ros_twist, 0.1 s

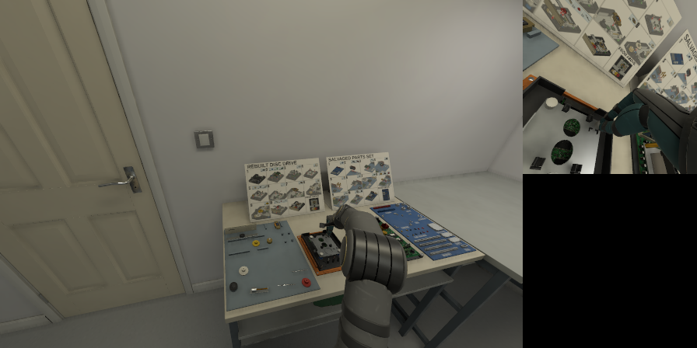R 539 -261 43, 1 -1 -100, 95 -32 1, 0, tips 12 33 105, 16 41 105, 5 37 60. Base. Camera 26 142 630, 88 -16 -45, -18 -98 0

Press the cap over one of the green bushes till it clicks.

twist: {linear: {x: 0.000, y: 0.000, z: 0.000}, angular: {x: 0.00, y: 0.00, z: 0.00}}
gripper: {position: 0.000}
thumb: {thumb_x: 0.000, thumb_y: 0.000, thumb_z: 0.000}
index: {index_x: 0.000, index_y: 0.000, index_z: 0.000}
middle: {middle_x: 0.000, middle_y: 0.002, middle_z: -0.014}
cmd_vel: {linear: {x: 0.000, y: 0.000}, angular: {z: 0.00}}
